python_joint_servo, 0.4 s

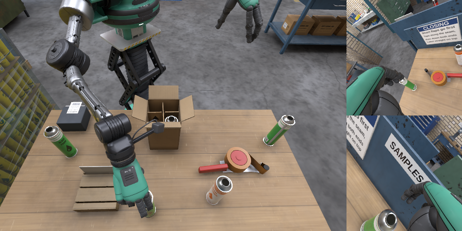R joints 61 46 -44 50 47 -59 22, 639 -504 257, -1 0 -100, 91 -42 -1, 68, tips 15 5 125, 24 88 126, 7 88 126, -9 40 66, -21 40 59. L joints 91 12 -59 80 50 -101 54, 553 -7 521, 0 0 -100, -100 0 0, 96, tips 15 12 123, 21 -106 124, 4 -106 125, -13 -107 122, -28 -104 102. Torso joints 374. Base. Camera 783 -551 784, -40 47 -78, 73 68 3
right.servo_j([1.068, 0.806, -0.767, 0.871, 0.813, -1.033, 0.388])
right.gripper.move(0.068)
right.move_thumb(0.015, 0.005, 0.125)
right.move_index(0.024, 0.088, 0.126)
right.move_middle(0.007, 0.088, 0.126)
right.move_ring(-0.009, 0.040, 0.066)
right.move_little(-0.021, 0.040, 0.059)
left.servo_j([1.595, 0.211, -1.037, 1.396, 0.875, -1.766, 0.941])
left.gripper.move(0.096)
left.move_thumb(0.015, 0.012, 0.123)
left.move_index(0.021, -0.106, 0.124)
left.move_middle(0.004, -0.106, 0.125)
left.move_ring(-0.013, -0.107, 0.122)
left.move_little(-0.028, -0.104, 0.102)
torso.move(0.374)
base.move(0.000, 0.000, 0.000)

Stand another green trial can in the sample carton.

right.servo_j([1.084, 0.783, -0.770, 0.815, 0.804, -1.013, 0.376])
right.move_middle(0.007, 0.089, 0.126)
